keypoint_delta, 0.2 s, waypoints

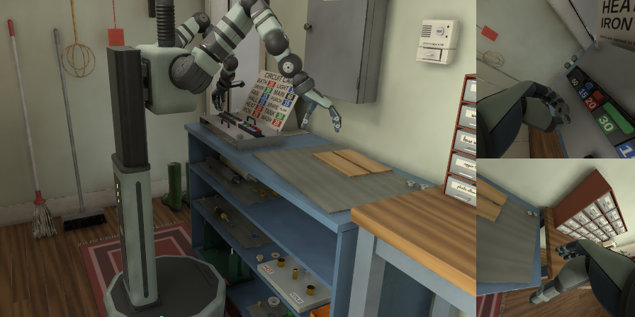R 247 318 1189, 0 100 0, 98 0 -21, 81, tips 13 -10 103, 18 89 104, 3 90 105, -11 90 102. L -86 451 2019, 1 100 -2, 55 -2 -84, 20, tips 12 -20 104, 21 -52 106, 6 -53 105, -8 -36 47. Base. Camera 566, 0 33 94, 100 -1 0

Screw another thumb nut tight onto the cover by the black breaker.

R500500500 L457501540496501520503500487t502481494i498512496m500507497r500501501 B500500500
